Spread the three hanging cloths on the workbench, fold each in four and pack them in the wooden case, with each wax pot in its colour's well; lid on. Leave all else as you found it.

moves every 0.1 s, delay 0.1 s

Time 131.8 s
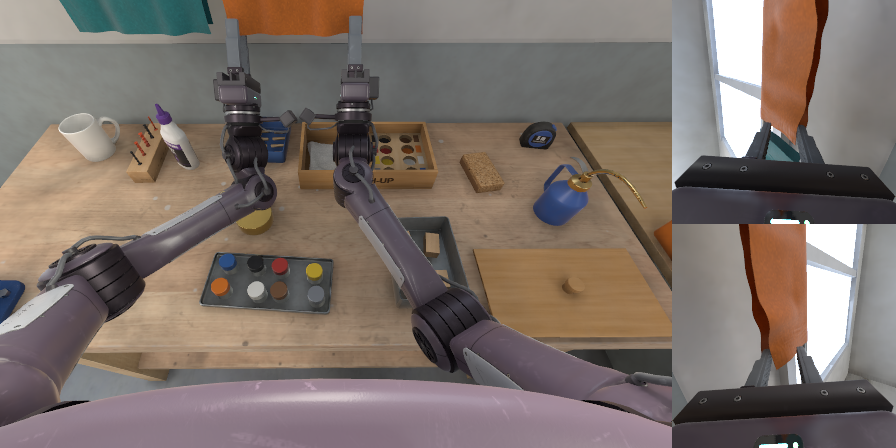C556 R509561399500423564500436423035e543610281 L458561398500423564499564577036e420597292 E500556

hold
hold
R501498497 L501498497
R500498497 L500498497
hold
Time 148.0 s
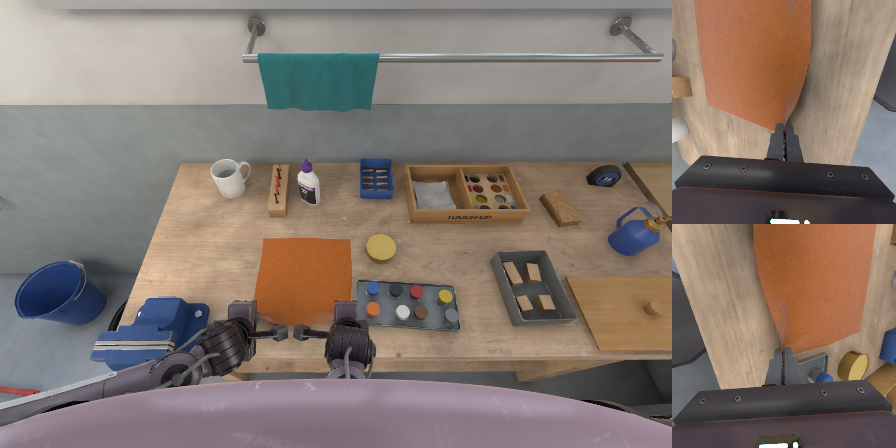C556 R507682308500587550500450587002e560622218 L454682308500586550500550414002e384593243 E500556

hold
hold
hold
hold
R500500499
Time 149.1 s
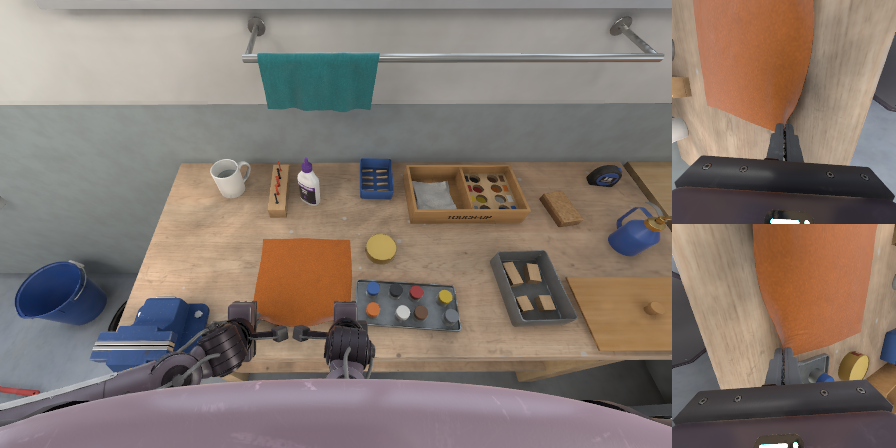C556 R506682308500587550500450587002e560622218 L454682308500587550500550413002e384593242 E500556

R501496497495500500500 L502496496494501500500
R501495498492500500500e489502506 L502495496492501500500
R501495497489500500500 L501495497489500500500
R501495497488500500500 L501495497487500500500
R501495499487500500500 L500495498487500500500
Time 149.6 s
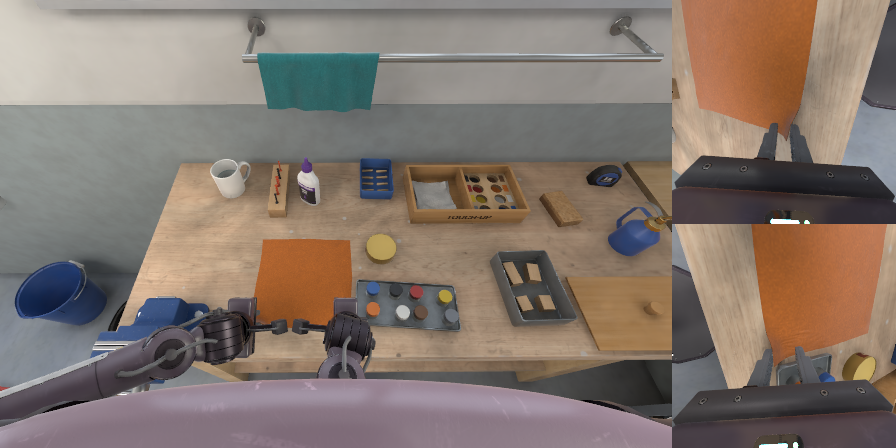C556 R506680307500593537500463593040e556623223 L454680307500593537500537407032e386596241 E500556

R501496500487500500500e494506536 L500496499487500500500e530533498
R499497501487500501500e511506550 L500498500486500501500e537537505
R500498501486500500500e525503558 L503499500486500500500e530525525
R503499501486500500500 L504499501486500500500e509501549
R504501501487500500500e509498529 L502500501486500500500e495483558
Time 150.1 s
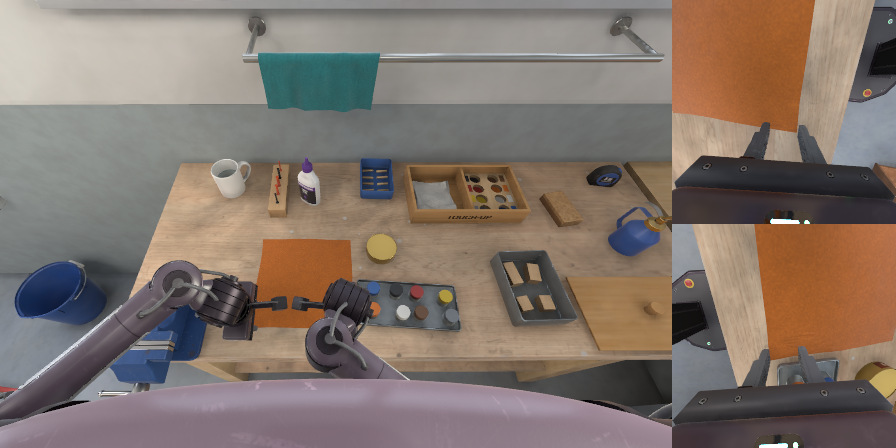C556 R506678307500599513500487599040e561625247 L454679307501599513500513401040e398607251 E500556

R502501499489500500500e502499514 L498501500489500501500e493478549
R501500498 L497500498494500501500
hold
R501499497500500500500
R501499499
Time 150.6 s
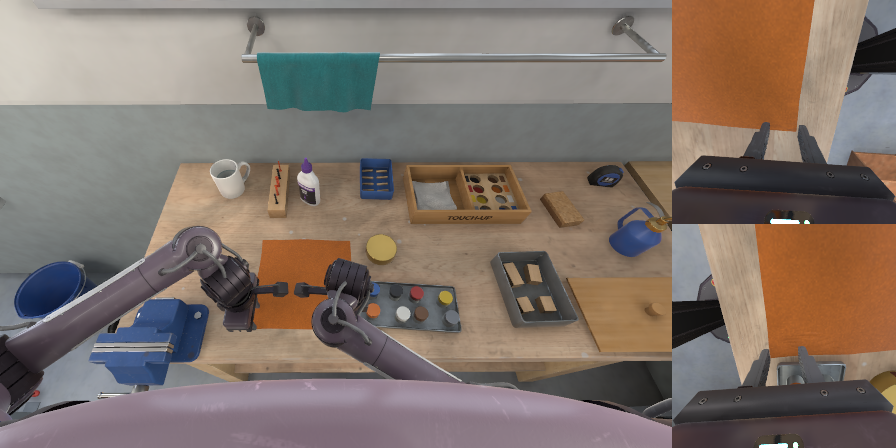C556 R506679307500600501500499600040e562624250 L453679307500600500500500400040e396601262 E500556

hold
hold
hold
L501500500
R501500500
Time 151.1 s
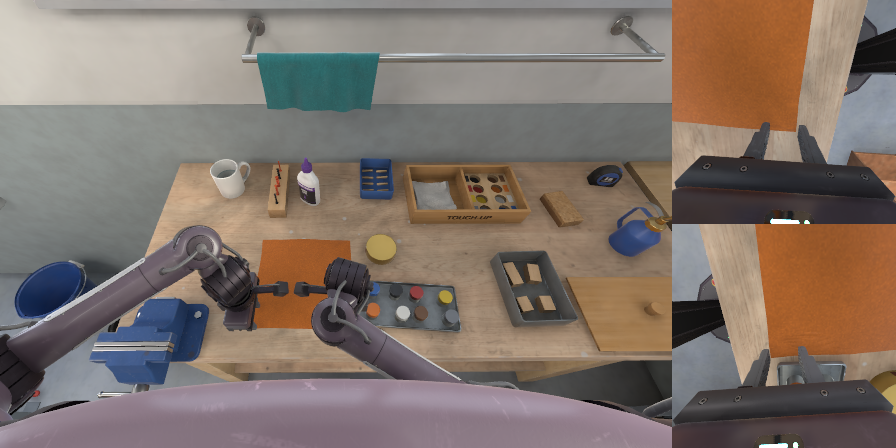C556 R506679307500600500500500600040e562624250 L453679307500600500500500400040e396601262 E500556

R501500500
hold
hold
R501502498 L501502499e499497504
R501506497 L501506498e497495504
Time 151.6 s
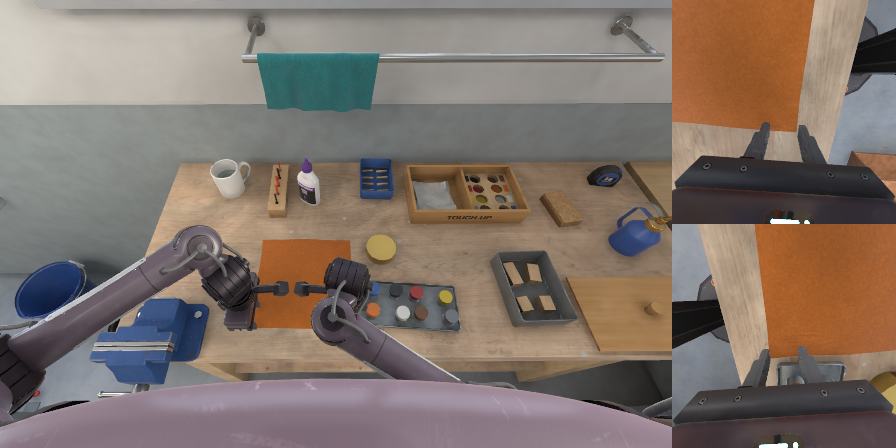C556 R506680307500600500500500600040e561624249 L454680307500600500500500400040e396601263 E500556

R502509496501500500500e492502483 L501510496e497495502
R502511496e491502481 L501512496501500500500e498498500
R502510496 L501510497
R502508497 L501507497501499500500
R501504498 L502503498
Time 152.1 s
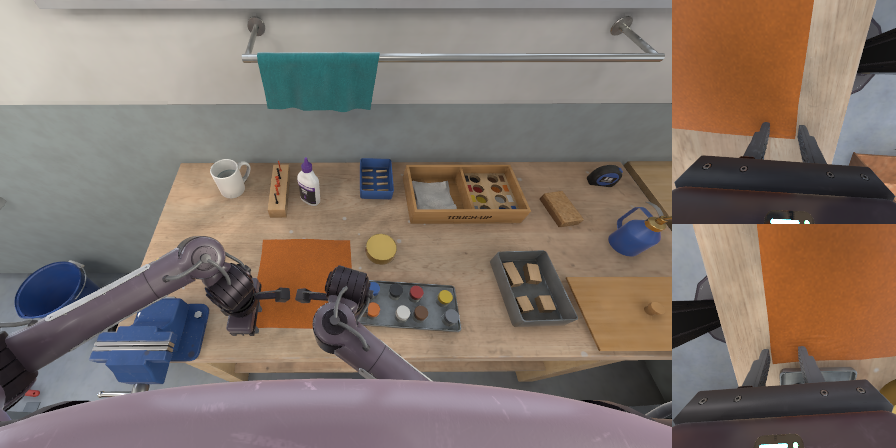C556 R507685306500600501500499600040e556625241 L454685306500600501501501400040e395600263 E500556

hold
hold
R501502499500500500495 L501502498500501500495
hold
L501502498499500500500
hold
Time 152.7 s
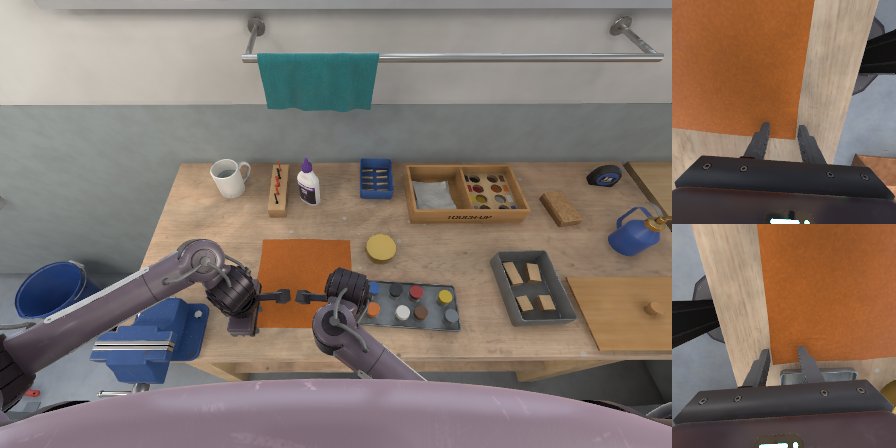C556 R507685306500600502500498600040e556625241 L454685307500600502500502400040e394600263 E500556

hold
R501502498499500500495 L501502498499500500495
hold
R501502497499500500495 L501502497499500500495
hold
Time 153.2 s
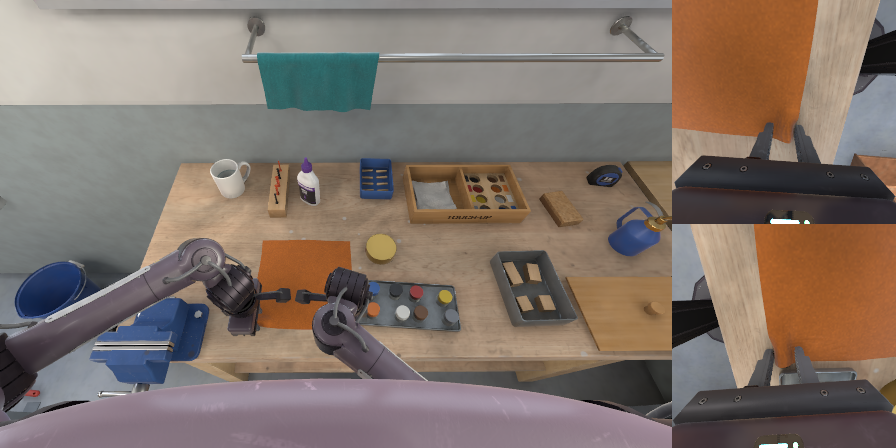C556 R507685306500600502500498600025e556625242 L454685307500600502501502400025e395600263 E500556

R502502497499500500495 L501502497499500500495
hold
R501502498500501500495 L500502497499500500495
hold
R501502497499500500495 L500502497499501500495
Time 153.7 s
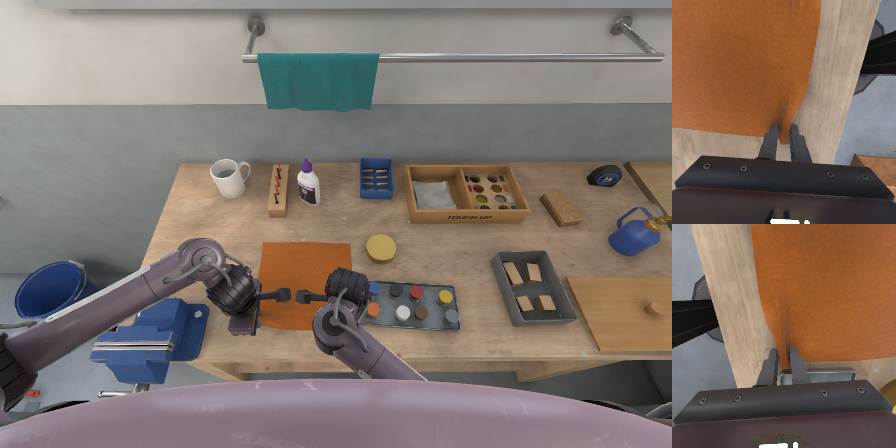C556 R507685306500600503500497600016e556625241 L454685307500600502501502400016e395600263 E500556

hold
R501502498499500500497 L500502497500500500497
hold
hold
hold
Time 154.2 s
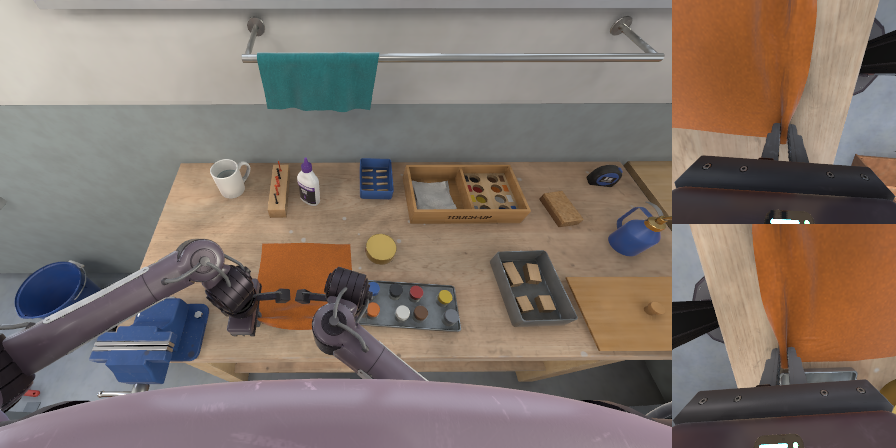C556 R507685306500600502500498600010e556625242 L454685307500600503500503400010e394600263 E500556

R502502497500500500497 L501502497499500500497
hold
hold
R501502498
hold
Re502500498
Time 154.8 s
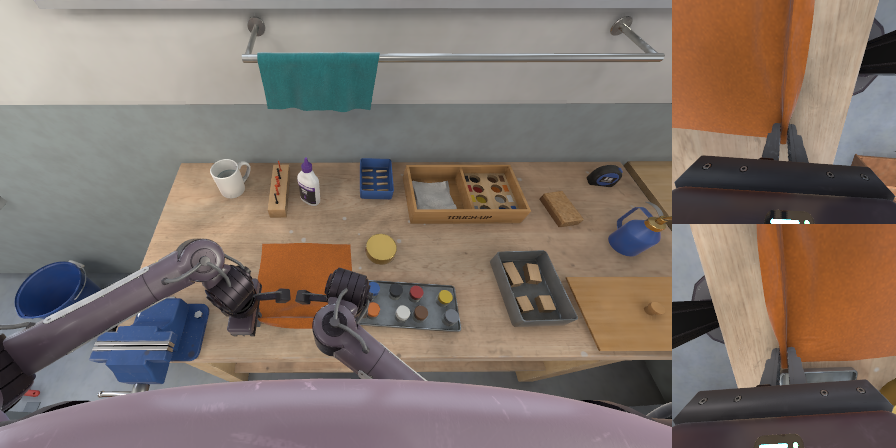C556 R507685306500600503500497600010e556625241 L454685307500600502500502400010e394600263 E500556

Re507500495
Re508500493
Re507499492
Re505499492
Re504499492
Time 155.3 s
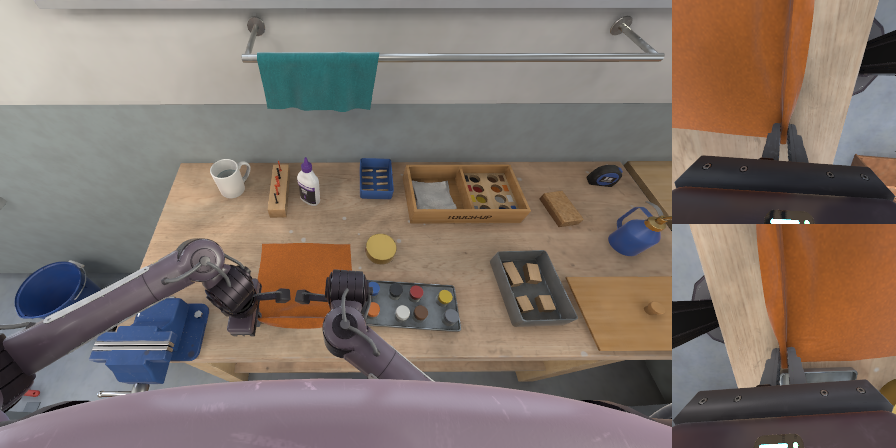C556 R507685306500600502500498600010e561625239 L454685307500600502500502400010e394600263 E500556

Re504499493
Re503500493
hold
Re502500495
hold
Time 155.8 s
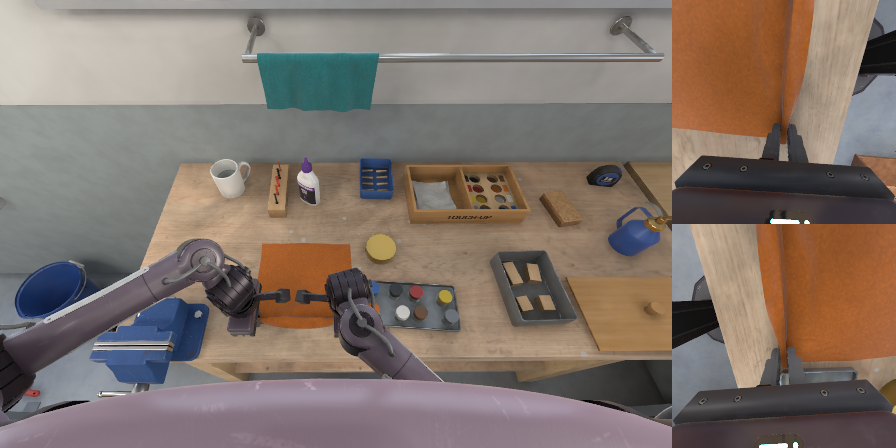C556 R506685306500600502500498600010e563625236 L454685307500600502500502400010e394600263 E500556

R502501499 L500501498
R501496500 L500497500
R501491502500500500500e500499500 L501491503500500500500
R501483507501500500500e500499502 L502483507501500500500e499493510
R502479509502500500500 L501478509502500500500e496487515
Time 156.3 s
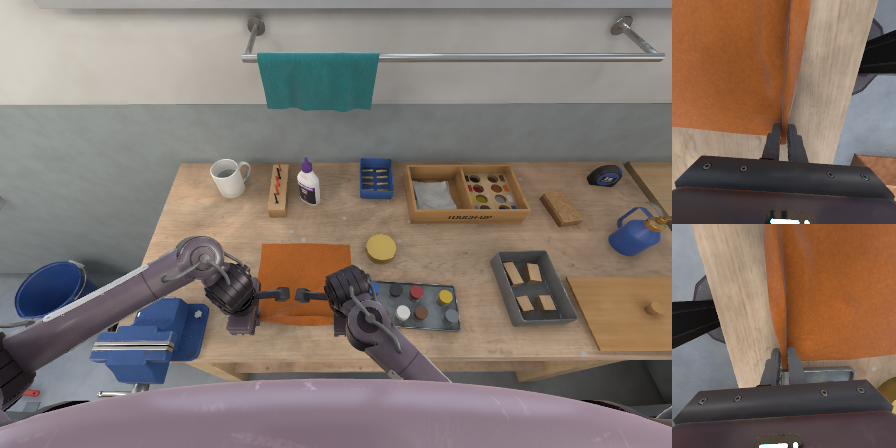C556 R507682307500600502500498600010e564625236 L454682307500600502500502400010e394598265 E500556

R501478511502500500500 L500478510502500501500e496486516
R501479512502500500500 L501479512502500500500e498487516
R501480514502500500500 L501480515502500500500e498487517
R501482516502500500500 L501482516e500487518
R501485518 L501485518501500500500e502487518
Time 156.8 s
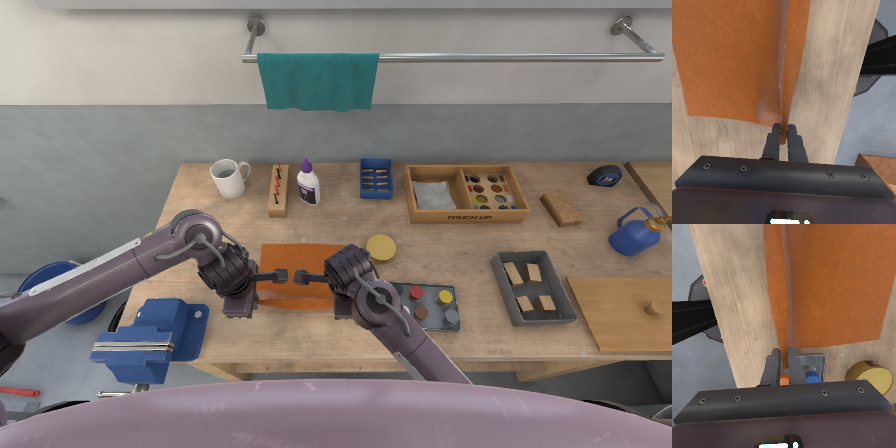C556 R507670314500600506500494600010e563625241 L454671315500600506500506400010e392590273 E500556

R502488520 L502488520e503487518
R501491522 L501491521e505488518
R501494522 L501494522e507489518
R501499522499500500500 L501498522498500500500e509490519
R502503522498500500500 L501502522497500500500e512491520
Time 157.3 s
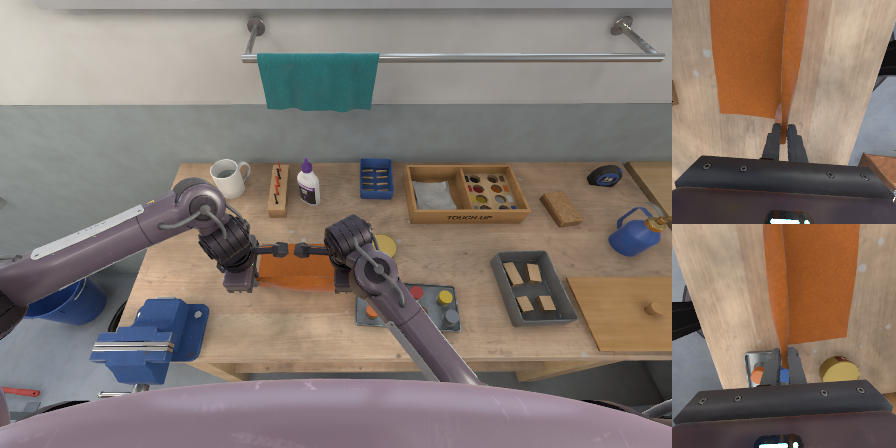C556 R507666326500600506500494600010e556624249 L454666327500600506500506400010e395584283 E500556

R502507521497500500500 L501507521497500500500e512492519
R501509520497500500500 L502509520497500500500e514493519
R501511519497500501500 L501511519498500500500e515494518
R502512518 L501512518498500500500e515495516
R502515516500500500500 L501514516e516500513
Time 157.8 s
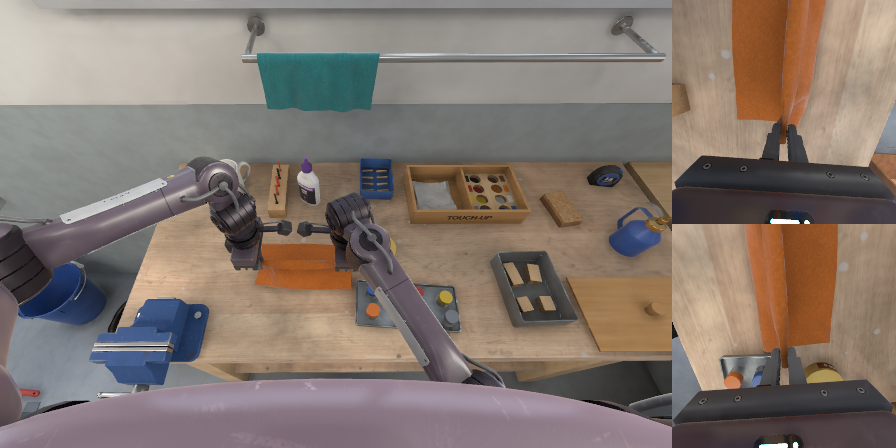C556 R507671338500600500500500600010e549622258 L454671338500600500500500400010e402580292 E500556

R502516516 L501516515
R501517515500500500500 L501518514
R501518512 L501517513
R501515509 L501514509
R501510506 L501510505
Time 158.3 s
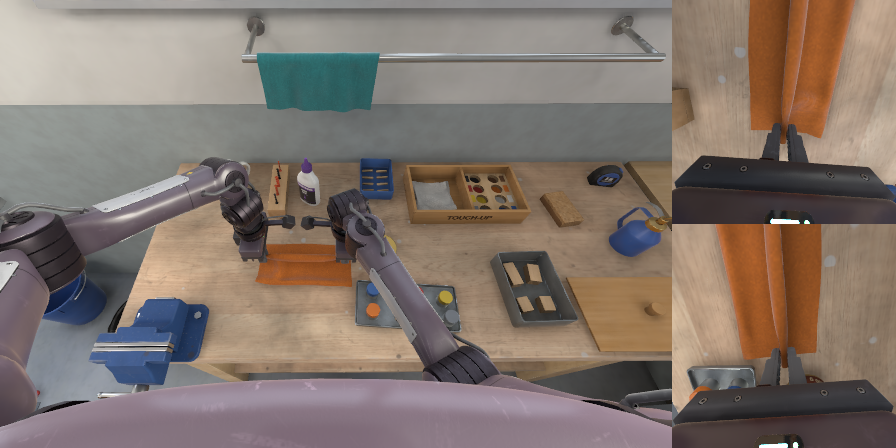C556 R507681346500600499500501600010e546620264 L454681347500600499500499400010e409583296 E500556

L501505501
R501500499
hold
hold
hold
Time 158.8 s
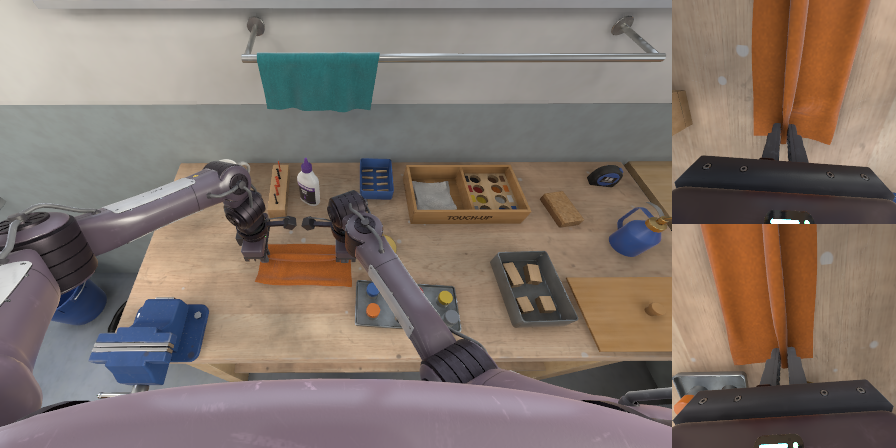C556 R507682347500600500500500600010e546619265 L454683348500600499500499400010e410584296 E500556

hold
hold
hold
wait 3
R501500499500500500526e503498506 L501498499501500501526
hold
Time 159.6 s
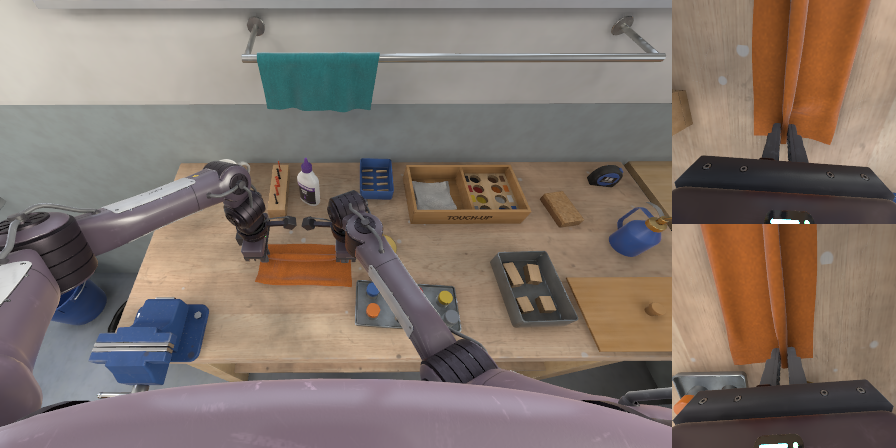C556 R507683347500600500500500600010e547619266 L454683348500600500500500400010e410584296 E500556

R502499500 L501498500
R501499501 L501499501
R500499504 L501499503
R500499507 L501499506
R501498509 L501498509
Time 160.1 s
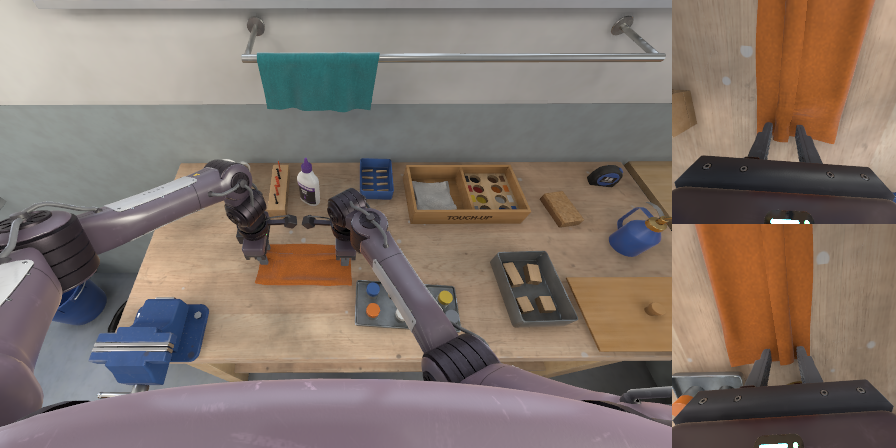C556 R507683350500600500500500600036e546618268 L454682350500600500500500400036e412583297 E500556

R501498509 L501498509
R501498508 L501497508
R501497508 L501497508
R501497507 L501497508
R501497508 L500497507
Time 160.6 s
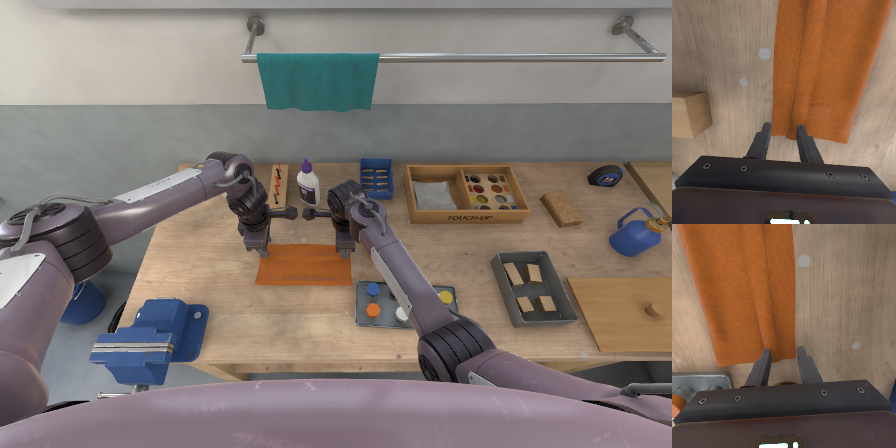C556 R507682355500600500500500600036e545616273 L454682355500600500500500400036e415583299 E500556

R501498508 L500498507
R501499508 L501499508
R501500508 L501500508
R501501507 L501501507
R501501507 L501501507
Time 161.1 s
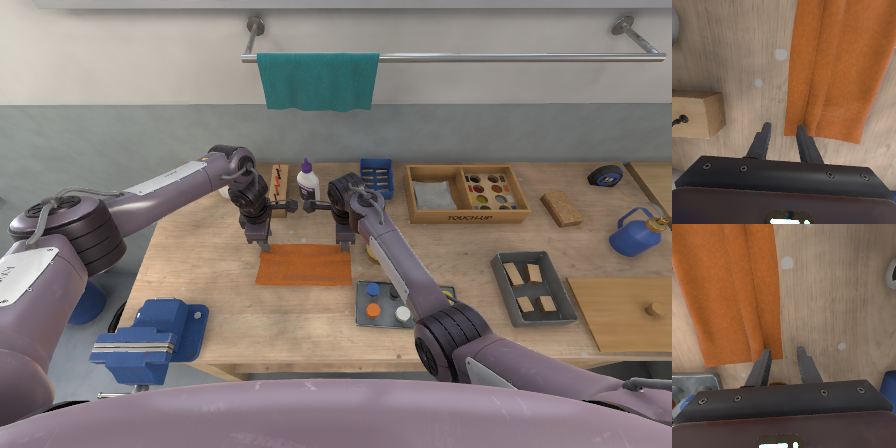C556 R507682360500600500500500600036e544613277 L454682360500600500500500400036e420582301 E500556

R501501506 L501500507
R501500506 L501499506
R502499505 L500499504
R501498503 L501498502
hold
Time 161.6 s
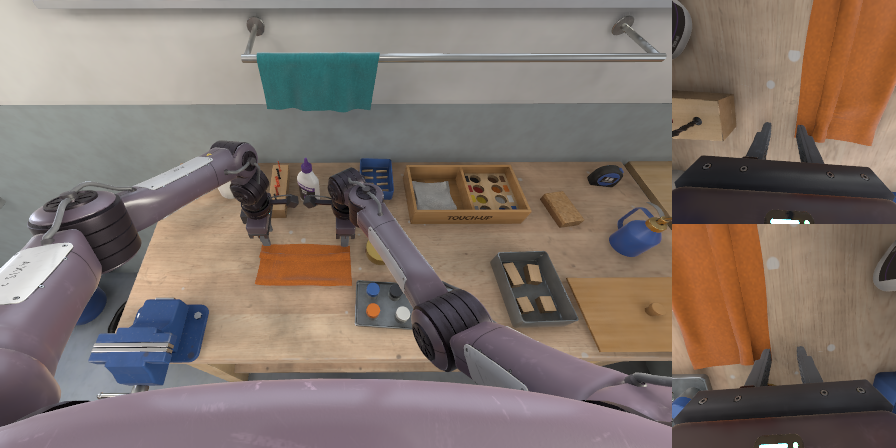C556 R507682363500600500500500600036e543610281 L454682364500600500500500400036e424582303 E500556

hold
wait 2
R502499498
L500499497
R502498498
hold
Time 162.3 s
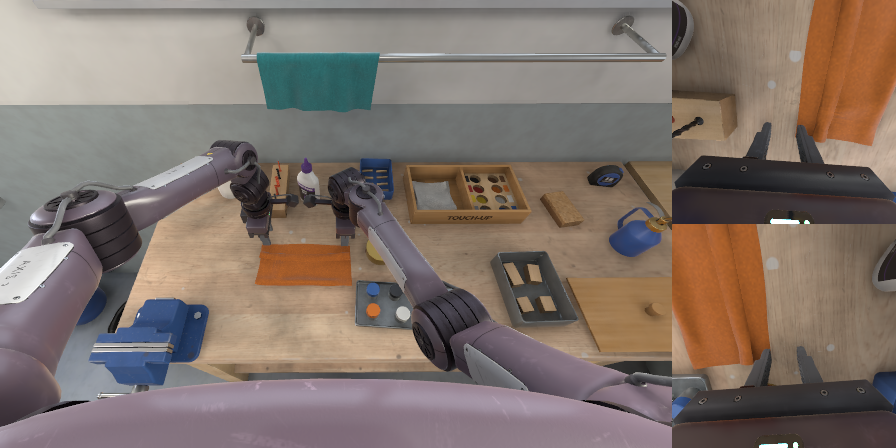C556 R507682363500600500500500600036e543610281 L454682363500600500500500400036e423582303 E500556

R501499498
hold
R501499498500500500516 L501498498500500500516
R500495495 L501495497
R500491491501500501500 L501491495
R501490486 L501490488
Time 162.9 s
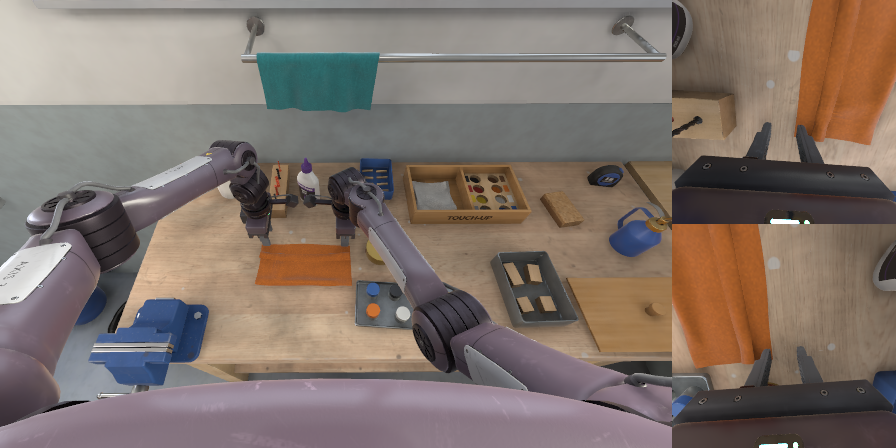C556 R507681362500600500500500600036e543612278 L454681363500600500500500400036e421581302 E500556

R501492481 L501491481
R501497477 L500497476
R500503477 L500502476
R501508482 L501508482
R502511489 L501511489
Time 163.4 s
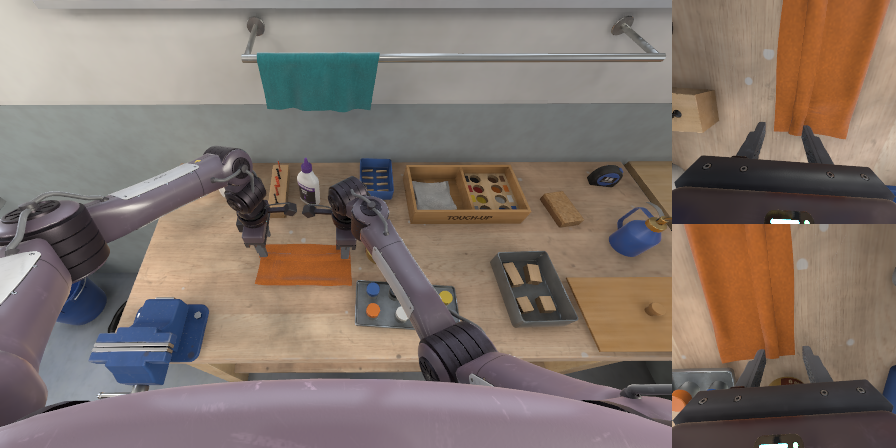C556 R507680352500600501500499600052e546618269 L454680353500600500500500400052e413583298 E500556

R502511496 L501511495
R501509499 L501508499
R500504500 L501504500
R500500500 L501500501
R501499502 L501499502
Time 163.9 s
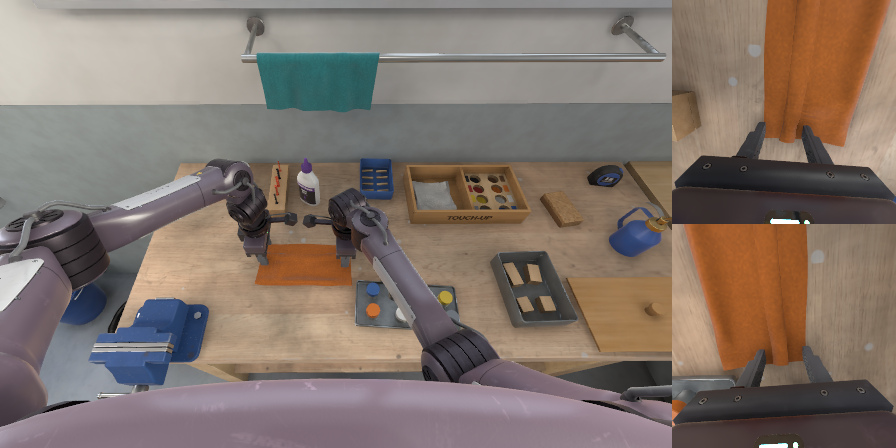C556 R507684350500600500500500600052e546618269 L454684352500600500500500400052e414584297 E500556

R501499505 L501499505
R501499507 L501499507
R501499507 L501499507
R501500507 L501499506
R501499507 L501499506
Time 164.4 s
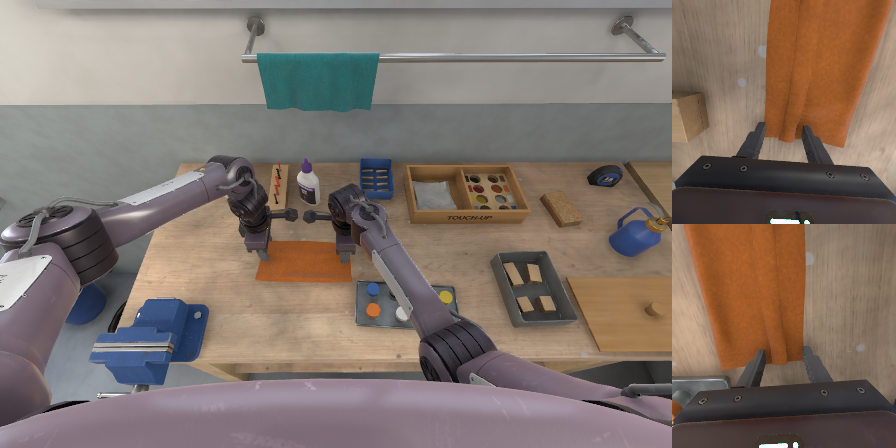C556 R507684354500600500500500600052e545616272 L454684355500600500500500400052e417584299 E500556

R501499506 L500498506500500500500
R501499506 L500498507
R501498507 L501498507
R501498507 L501498507
R501498507 L501498506
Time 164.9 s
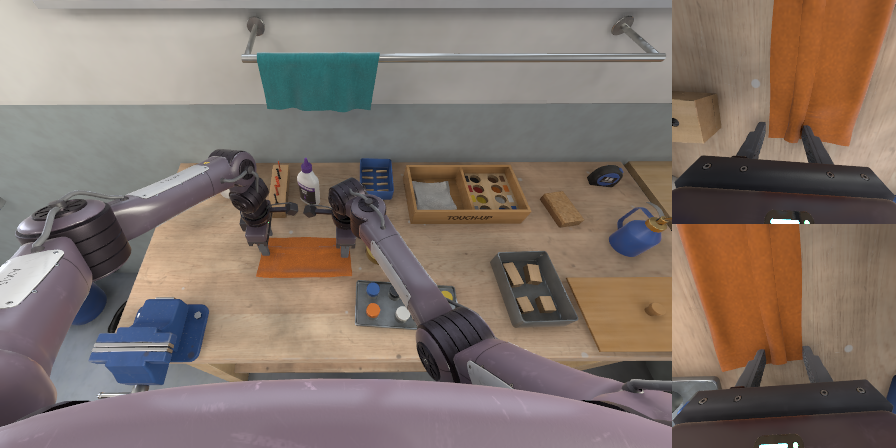C556 R507684358500600500500500600052e544613277 L454684360500600500500500400052e421583301 E500556

R501498506 L501498506
R501498506 L500498506
R501498506 L501498506
R501499507 L501498506
R501499507 L501498506
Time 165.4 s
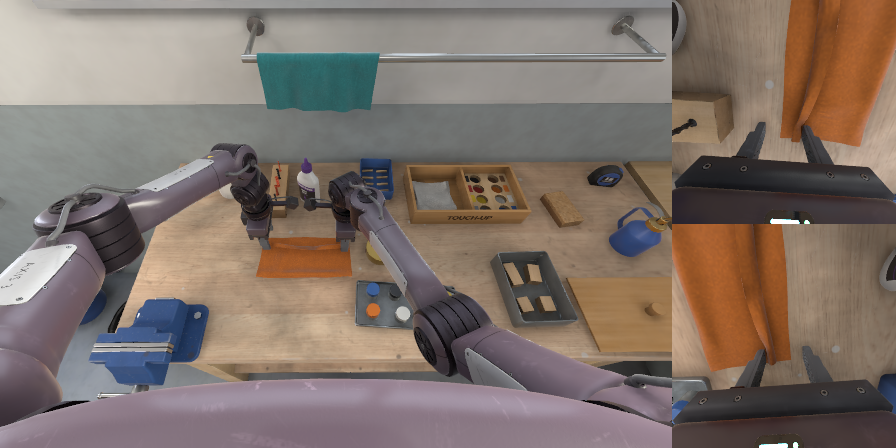C556 R507684363500600500500500600052e543610281 L454684364500600500500500400052e426582303 E500556

R501498505 L500498505
R501497504 L501498503
L501498501
hold
hold
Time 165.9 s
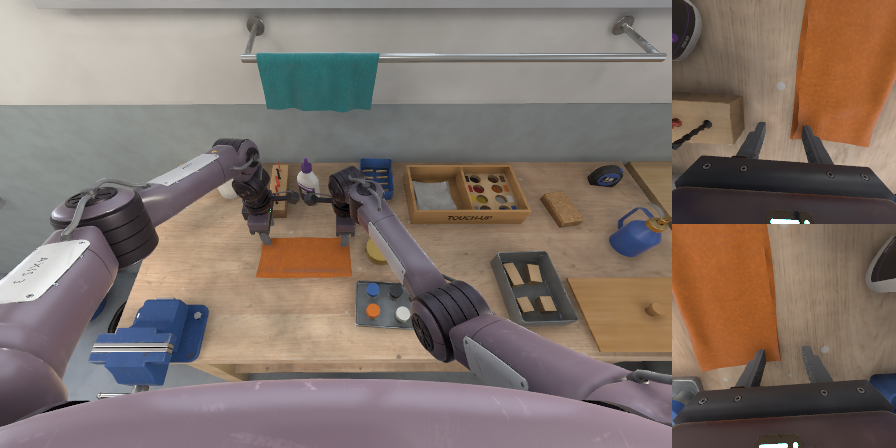C556 R507683365500600500500500600052e543608283 L454683367500600500500500400052e429582304 E500556

hold
R503489498501500500495 L501490496500500500495
R506478497503500500500 L501481494500499499500
R510469496509500499500 L500481493501493499500
R514465495514500499500 L500487491501488500495
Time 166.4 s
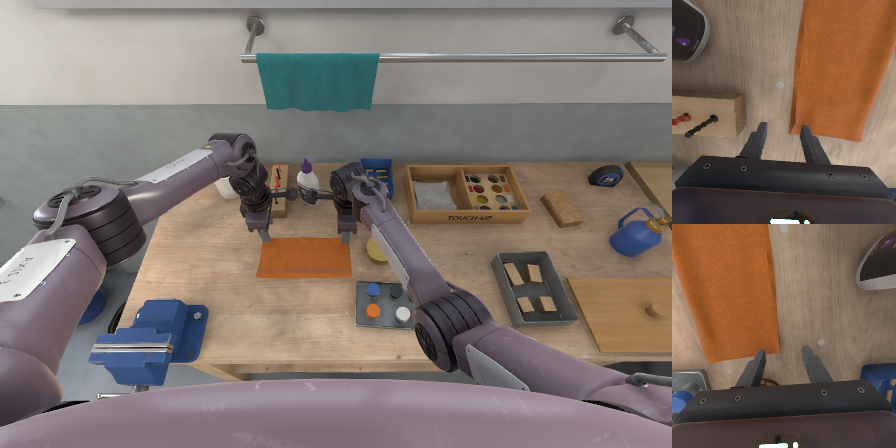C556 R509675365500600507500493600052e546613277 L454678365501600500505500400047e423580303 E500556

R517465496516500500500 L501492490500484500500
R520468498517500500495 L501494491500482500500
R522471499517500500500 L501496493501482500500
R523472499517500500495 L501496493501482499500e495501498
R524473499518500500500 L500497493500482499500
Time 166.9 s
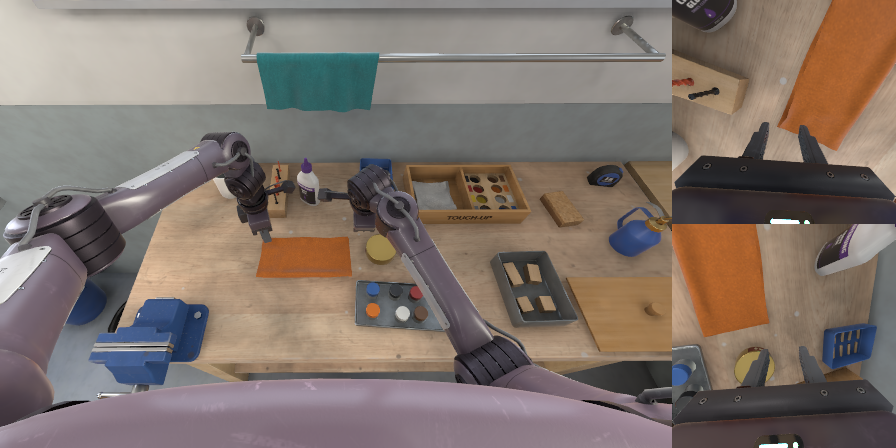C556 R520658364500592538500462592037e563621264 L454675362501600502537501407042e417582300 E500556

R523473499518500500500 L501497493501482500500
R523473500517500500500 L501498492501481500500
R523472501517500500500 L500498492501481500500
R522471501518500500500 L500498493500482499500
R520469502518500500500 L500499492500482499500
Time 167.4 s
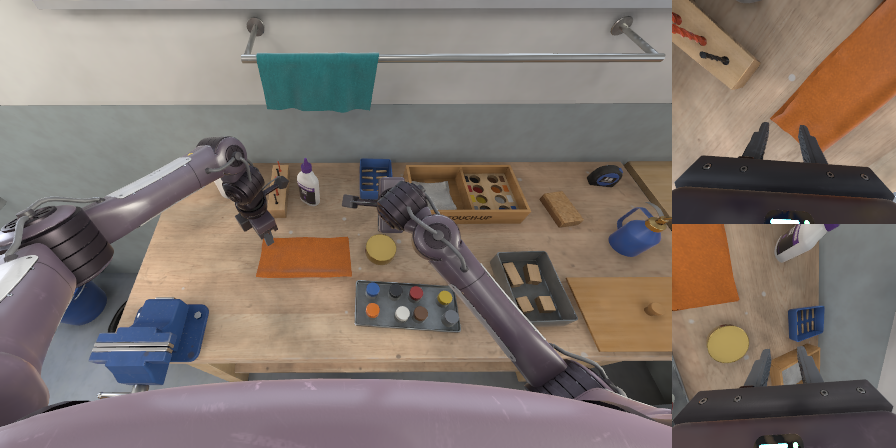C556 R533641365500572569500431572037e587617258 L453674358501600503570502428042e413584298 E500556

R520468503518500500500 L501499492500483499500
R520467504518500500500 L500500490500483499500
R520466505519500500500 L500500490500482498500
R519465506519500500500 L500501489499482498500
R519465506518500500500 L501501489499483499500
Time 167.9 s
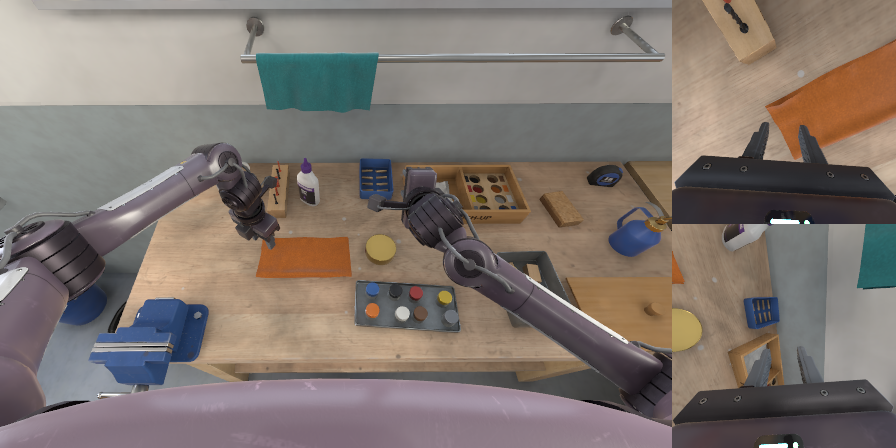C556 R544623368500544590500410544037e608602258 L454675354502600503590499456042e410587294 E500556

R519464506518500500500 L501501490500483499500
R518464506519500499500 L500502490500483498500
R517464506519500499500 L500503491500483498500
R515465506519500500500 L500504493499483498500
R513465506519500500500 L500505494499483498500
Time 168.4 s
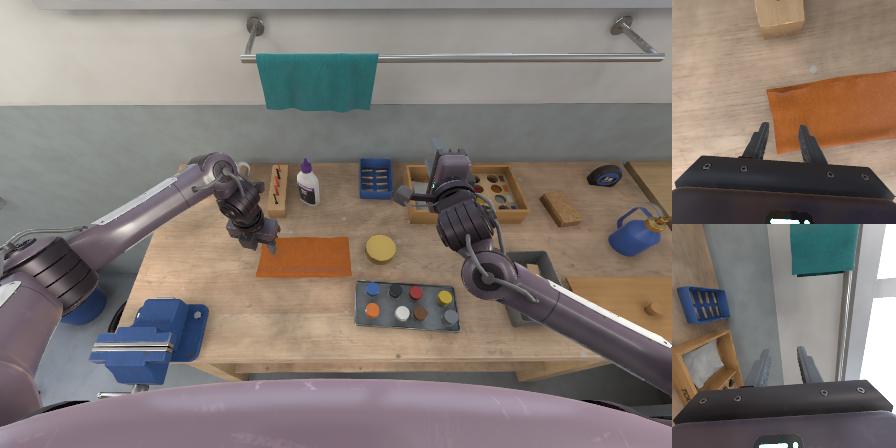C556 R552605372500513599500401513037e615596256 L454677350504600503599496484042e408590290 E500556

R510465506518500500500 L500509496500486499500
R508466505518500500500 L500513497500490499500
R505473503515501500500 L500516499500495499500
R503481501510501500500 L500517499
R501490500506500500500 L500512498
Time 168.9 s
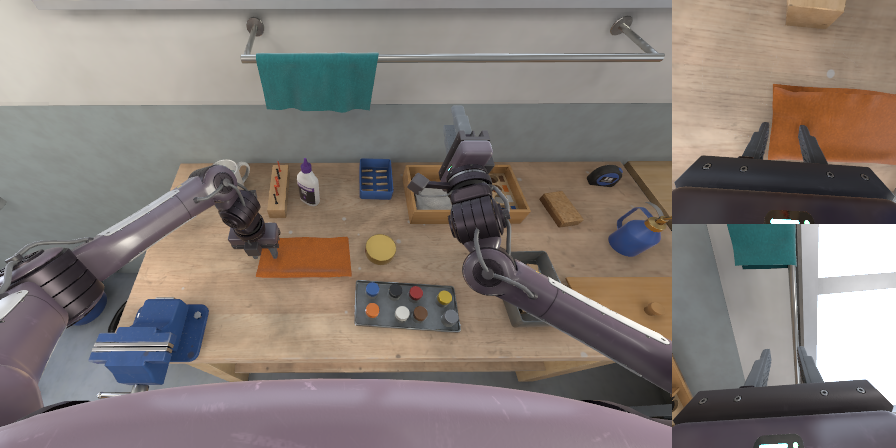C556 R556589375500485599500401485037e614597257 L454684349505600503600495500042e409594288 E500556

R500496499
L500502499500500500500
hold
hold
hold
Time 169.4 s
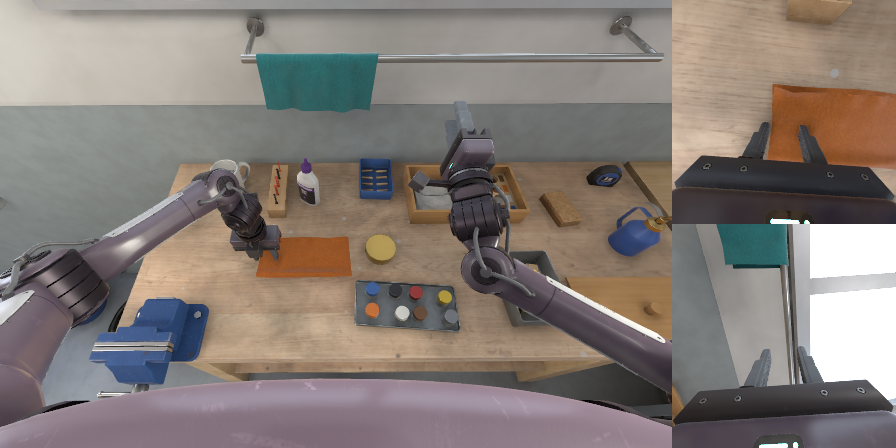C556 R556589375500482598500402482037e613597258 L454685349504600503600496500042e410594289 E500556

hold
R498500499
R497500500
R498499500
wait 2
L500502499501500499495
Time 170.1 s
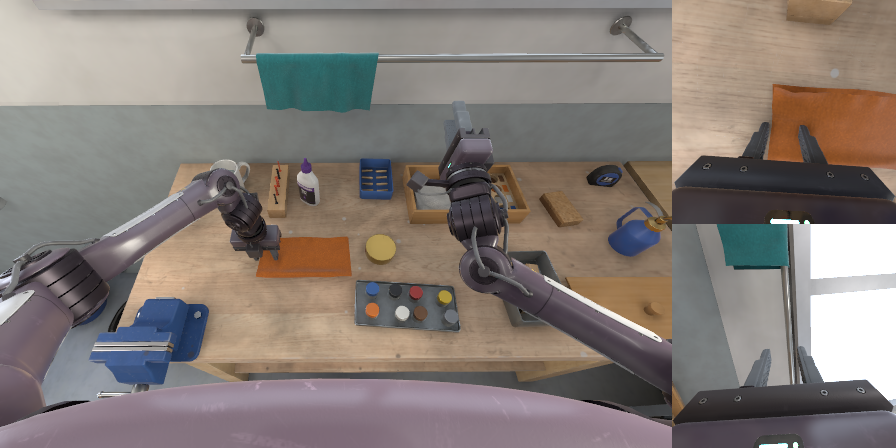C556 R556589375500482598500402482037e613598258 L454685349504600503600496500042e410594289 E500556

hold
hold
hold
L502502499500501499495
hold
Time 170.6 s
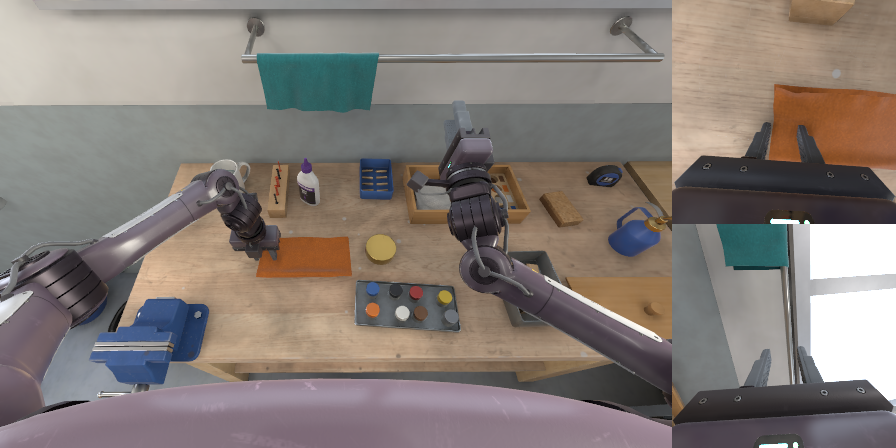C556 R556589375500482598500402482037e613598258 L453685349504600504600496501033e410594289 E500556

L504501499500500499495
hold
L503501499500500499495
hold
L501501498501501499495
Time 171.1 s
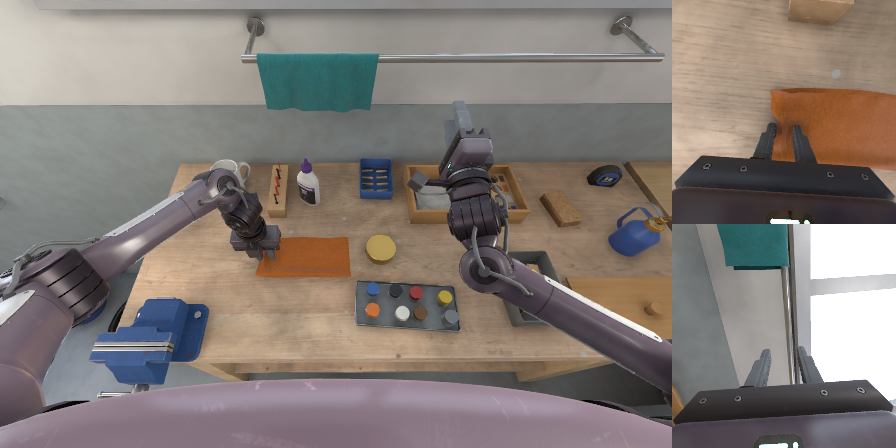C556 R556589375500483598500402483037e613598258 L454685349504600503600496501024e410594289 E500556

hold
L500501498500500499495
hold
L499501499500500500496
hold
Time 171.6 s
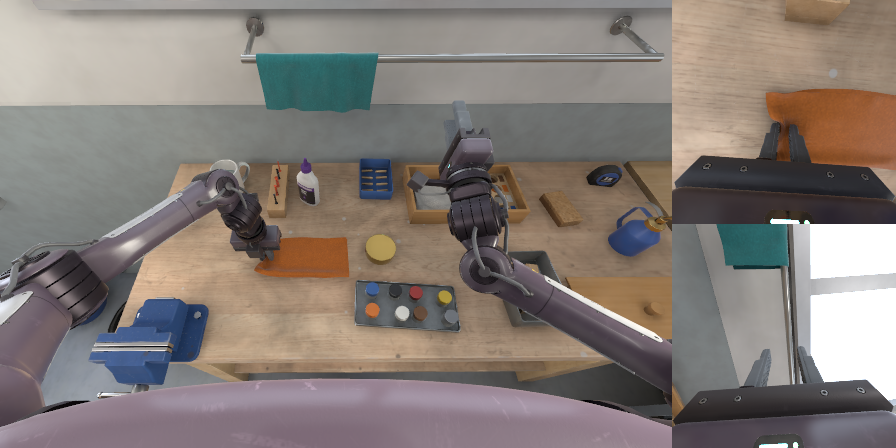C556 R556589375500483598500402483037e613598258 L454685349505600504600495500011e409594288 E500556

L498501499500500501497
hold
L498502498500500500497
hold
hold
